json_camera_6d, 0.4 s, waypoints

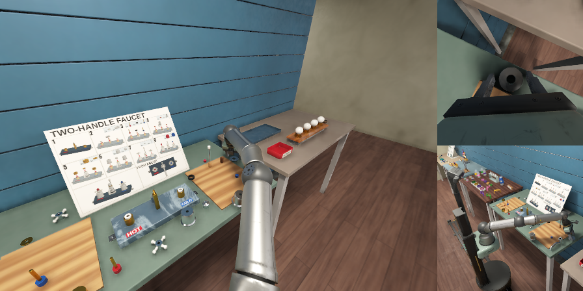R 94 64 1052, 15 60 79, 94 17 -31, 69. Base. Camera 595, 0 -87 -49
{"arm": {"position": [0.094, 0.064, 1.052], "rotation": [0.320, -0.783, 0.533, 0.935, 0.173, -0.308], "gripper": 0.069}, "base": [0.000, 0.000, 0.000]}

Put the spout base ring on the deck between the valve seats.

{"arm": {"position": [0.094, 0.071, 1.056], "rotation": [0.321, -0.783, 0.533, 0.935, 0.174, -0.308], "gripper": 0.069}, "base": [0.000, 0.000, 0.000]}
